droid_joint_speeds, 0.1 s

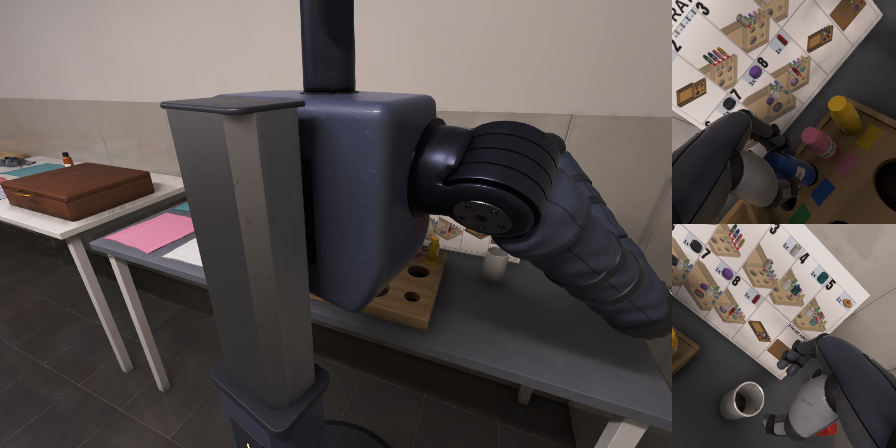R joints 37 37 -27 119 42 -92 25, 524 -188 188, 0 0 -100, 95 31 0, 54, tips 15 12 124, 24 82 126, 7 81 126, -10 41 66, -22 39 60. L joints 32 25 -52 120 13 -96 52, 473 70 90, -1 1 -100, -100 9 1, 22, tips 15 -26 125, 24 -62 126, 6 -64 126, -10 -42 56, -22 -41 51. Torso joints 717. Base. Camera -320 -293 534, 71 55 -43, 61 -80 -2

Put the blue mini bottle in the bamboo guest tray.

[0.00, 0.00, 0.00, 0.00, 0.00, 0.00, 0.00, 0.43, 0.000, 0.000, 0.000, 0.000, 0.000, 0.000, 0.000, 0.000, 0.000, 0.000, 0.000, 0.000, 0.000, 0.000, 0.000, -0.03, 0.01, -0.01, -0.02, -0.03, 0.05, 0.01, 0.92, 0.000, 0.000, 0.000, 0.000, 0.000, 0.000, 0.000, 0.000, 0.000, 0.000, 0.000, 0.000, 0.000, 0.000, 0.000, 0.000, 0.000, 0.000, 0.00]
